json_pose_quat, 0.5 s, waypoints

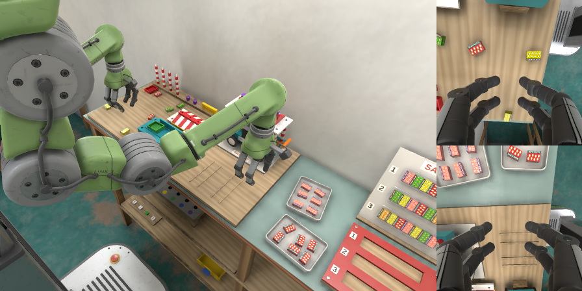R 463 -322 124, 0 0 -100, -100 -1 0, 50, tips 19 -33 147, 18 33 147, -18 33 147, -18 -33 147. L 422 245 92, 0 3 -100, -100 -7 0, 28, tips 18 22 147, 18 -22 147, -18 -22 146, -18 22 147. Base. Camera -24 -585 732, 56 46 -69, 66 -75 4
{"right": {"position": [0.463, -0.322, 0.124], "rotation": [0.002, -0.709, 0.705, 0.000], "gripper": 0.050, "thumb": [0.019, -0.033, 0.147], "index": [0.018, 0.033, 0.147], "middle": [-0.018, 0.033, 0.147], "ring": [-0.018, -0.033, 0.147]}, "left": {"position": [0.422, 0.245, 0.092], "rotation": [0.012, -0.731, 0.682, 0.011], "gripper": 0.028, "thumb": [0.018, 0.022, 0.147], "index": [0.018, -0.022, 0.147], "middle": [-0.018, -0.022, 0.146], "ring": [-0.018, 0.022, 0.147]}, "base": [0.000, 0.000, 0.000]}

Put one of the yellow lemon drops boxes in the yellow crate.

{"right": {"position": [0.463, -0.321, 0.124], "index": [0.018, 0.033, 0.146]}, "left": {"position": [0.413, 0.354, 0.057], "rotation": [-0.077, -0.675, 0.730, -0.073], "gripper": 0.029}}
